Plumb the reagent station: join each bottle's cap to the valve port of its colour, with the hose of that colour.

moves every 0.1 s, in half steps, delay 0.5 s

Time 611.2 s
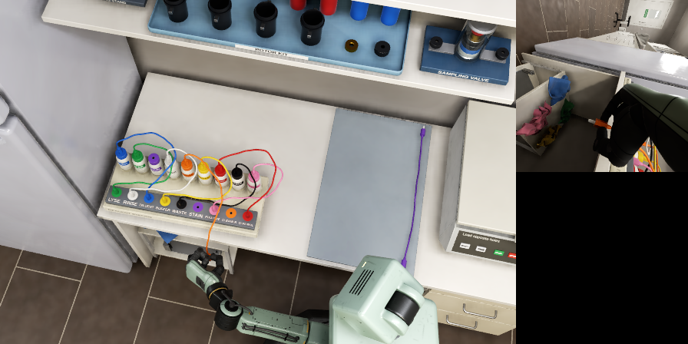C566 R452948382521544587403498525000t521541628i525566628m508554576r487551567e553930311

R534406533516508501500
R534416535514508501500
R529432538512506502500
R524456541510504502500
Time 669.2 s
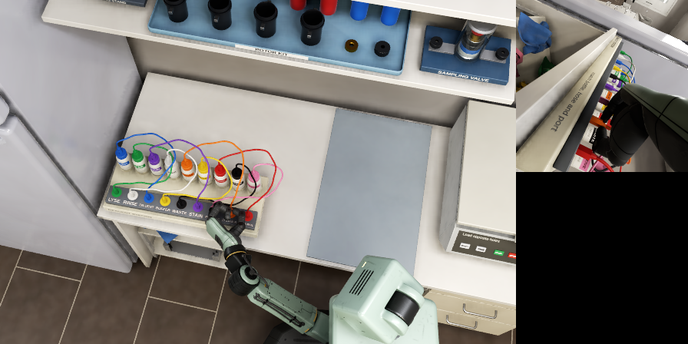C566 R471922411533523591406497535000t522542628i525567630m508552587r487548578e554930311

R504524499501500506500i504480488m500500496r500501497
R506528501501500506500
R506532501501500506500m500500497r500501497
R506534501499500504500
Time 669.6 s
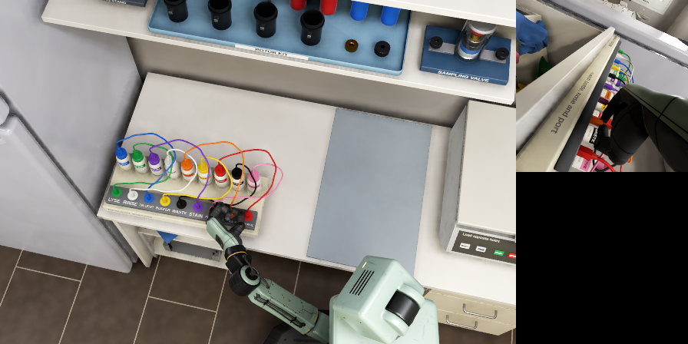C566 R471922411532524592407492535000t521545627i525567630m508552582r487548573e555930310

R508536500500500502500t507518490i505478486m500501498r500501498
hold
Rm500501499r500502499
R506530501
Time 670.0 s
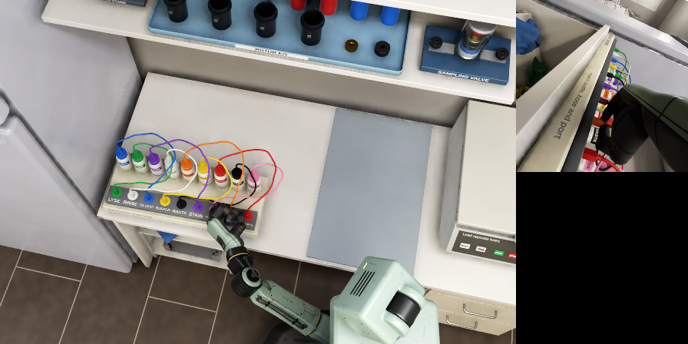C566 R471923411530524592407485534000t518546627i525567631m508552578r487549570e556930309

hold
Rt510517492
R506526501t509511495i504484490m500500503r500499503
R504522501t506499500i501498496m500499507r500497507
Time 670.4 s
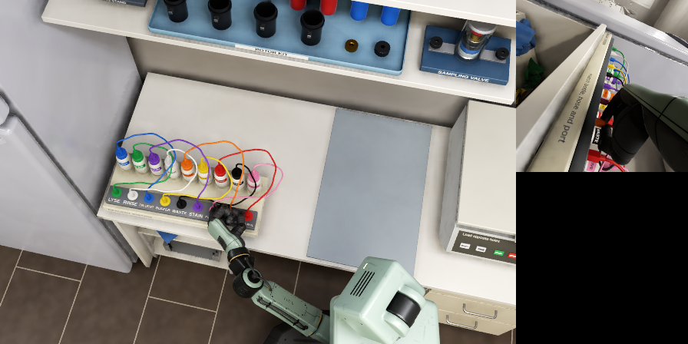C566 R471924411529525592408482534000t515547626i524568631m508554576r487551568e557930309

R504516501t507490503i499507499m500497510r500499508
R502510500t508489503i499508499m500498509r500499507
R499502496t506489503i499507500m500500506r500499506
R497496493t506490503i499507500m500501504
R495492483t503493502
R493490472t501499501
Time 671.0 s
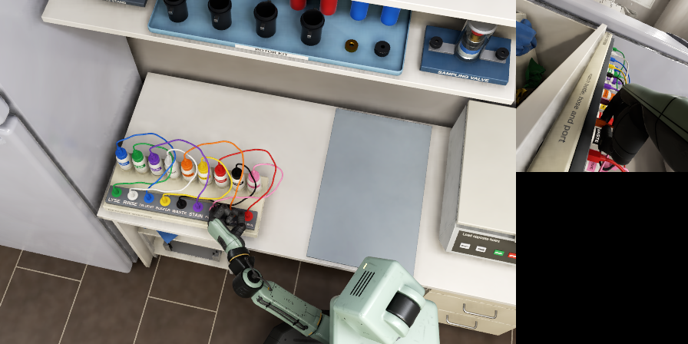C566 R471924411530525592408483534000t515546626i524570631m508553581r487550572e557930309

R494492468t498503499i500499500
R495492475i500497500
R497496485
hold
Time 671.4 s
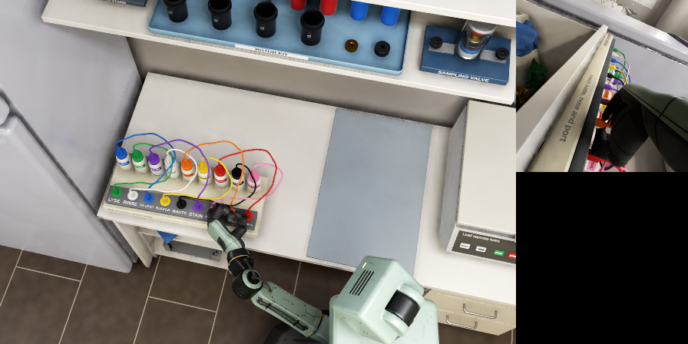C566 R471924409530525592408484535012t524534629i523578630m508552589r487549579e558930309

hold
hold
R499498496t500495500i499505500
R498496489t500491500i499509500
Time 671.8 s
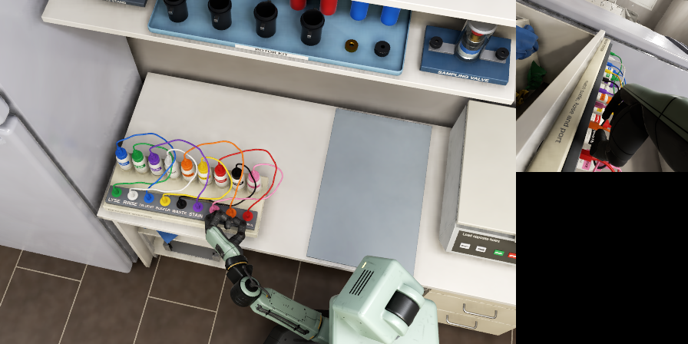C566 R470922403530525592407484534010t522535629i523578630m508552590r487549580e559930309

R495492483t500488502i499511500
R494490476t499489504i498511504
R494488468t497489510i498508509
R493486464t496493508i498507508
R492484466t496496505i499504505
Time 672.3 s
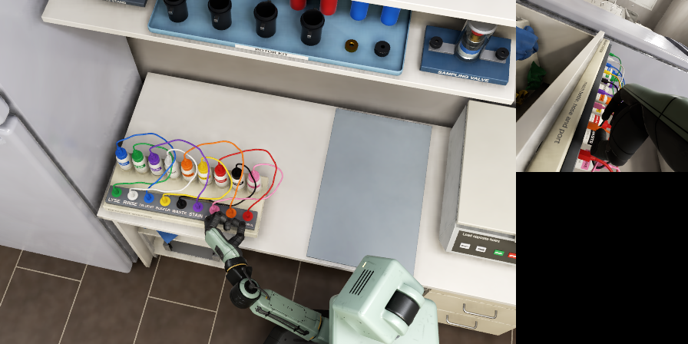C566 R470922402530525592407484534013t522533628i523580630m508552590r487549580e559930309

R494486470
R495492483t499500501
R499498496t502500500
hold
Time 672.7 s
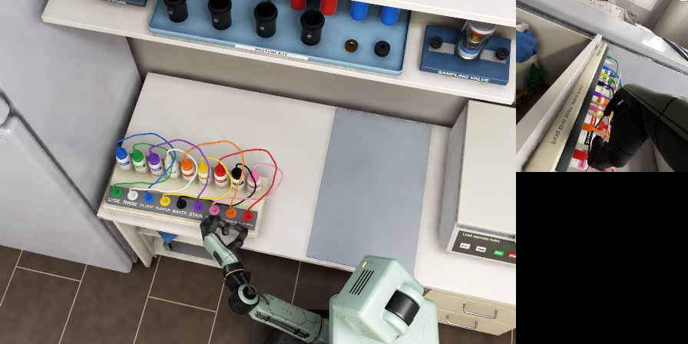C566 R469919396530525592407484534035t520519636i521593637m508552590r487549580e559930309

hold
R498494489
R496486477
R492474460
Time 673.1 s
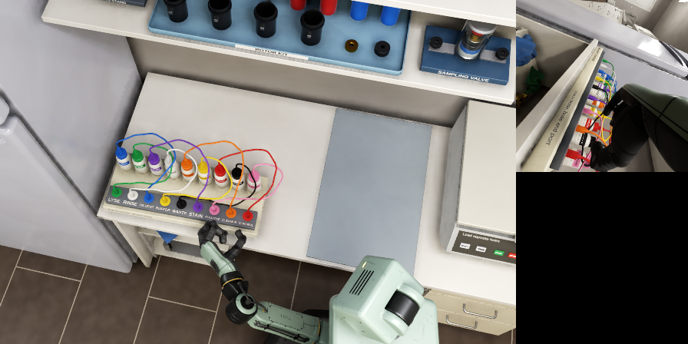C566 R467917391530525592407484534038t517517639i520596640m508552590r487549580e558930310

R486464444
R484456434
R485454430
R485456432
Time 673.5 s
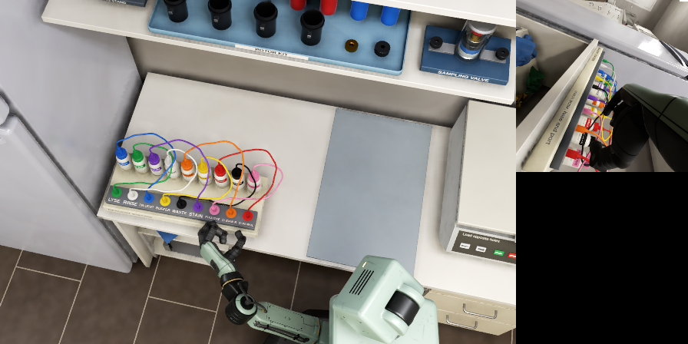C566 R467916390530525592407484534038t519517639i520596640m508552590r487549580e558930310

R488460438
R490470455
R493482472
R498490487
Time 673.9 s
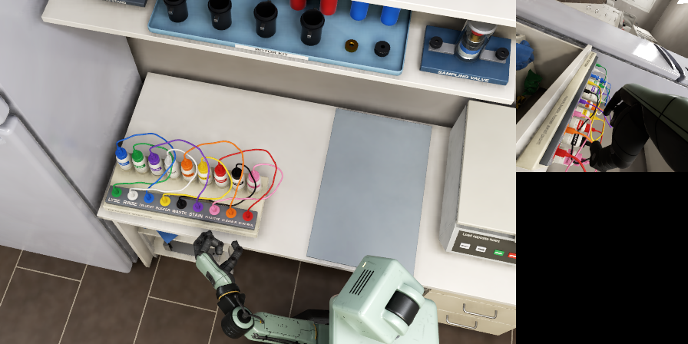C566 R464908377530525592407484534038t519517638i520596640m508552590r487549580e553930311

R499496496
R500500500
hold
hold
